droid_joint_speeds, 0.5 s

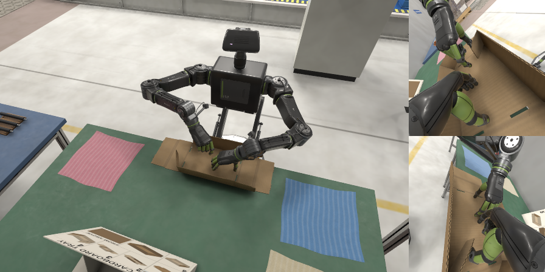R joints 96 39 -84 104 93 -62 7, 470 -53 54, 0 -1 -100, 50 86 -1, 41, tips 13 10 119, 15 88 121, 6 44 74, -10 40 66, -22 39 59. L joints 81 31 -68 79 105 -77 -44, 517 68 17, 1 -1 -100, 1 100 -1, 76, tips 15 -1 124, 21 -92 125, 4 -92 125, -12 -93 122, -27 -93 108. Torso joints 236. Base. Camera 1233 220 1014, -64 -23 -73, -32 95 -2

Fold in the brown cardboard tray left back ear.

[0.00, 0.02, 0.03, -0.02, 0.06, -0.02, -0.07, 0.56, 0.000, 0.000, 0.000, 0.000, 0.000, 0.000, 0.000, 0.000, 0.000, 0.000, 0.000, 0.000, 0.000, 0.000, 0.000, 0.00, 0.00, 0.00, 0.00, 0.00, 0.00, 0.00, 0.36, 0.000, 0.000, 0.000, 0.000, 0.000, 0.000, 0.000, -0.002, 0.000, 0.000, 0.000, 0.000, 0.000, 0.000, 0.000, 0.000, 0.000, 0.000, 0.000]
